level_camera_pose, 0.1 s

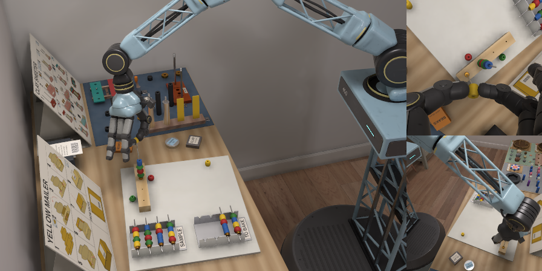R -212 1075 1279, 15 95 -26, -51 -15 -85, 11, tips 0 -19 157, 30 94 176, 0 15 160, -30 101 174. Camera 1228, 0 63 77, 100 0 0
R447769570515595474449485415011t500500500i500500500m500500500r500500500

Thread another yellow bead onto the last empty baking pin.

R447777570515595474449485415003t500503499m500496498r500506496
